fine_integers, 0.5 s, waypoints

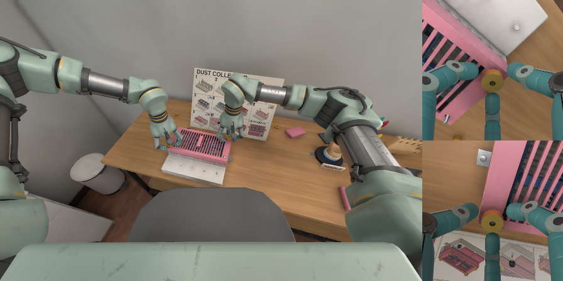R 500 -79 103, 0 0 -100, 52 85 0, 35, tips 0 -26 147, 22 13 147, -22 13 146. L 464 179 103, 0 0 -100, -85 53 0, 37, tips 0 26 147, 23 -13 146, -23 -13 146. Base. Head 0 52. Camera 102 0 589, 61 0 -79, 0 -100 0
49966,-7869,10331,-8465,-30225,3,3548,0,-2597,14676,2219,1290,14653,-2223,1264,14642,46439,17852,10317,15199,-27470,16,3662,0,2631,14660,2261,-1331,14621,-2282,-1324,14641,0,0,0,-7,9055

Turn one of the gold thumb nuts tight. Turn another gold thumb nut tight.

50024,-7854,10374,10762,-29530,-27,3603,0,-2600,14702,2254,1234,14589,-2263,1278,14655,46464,17859,10267,28370,-13483,14,3696,0,2563,14595,2283,-1339,14617,-2334,-1294,14608,-1,11,3,-11,9054
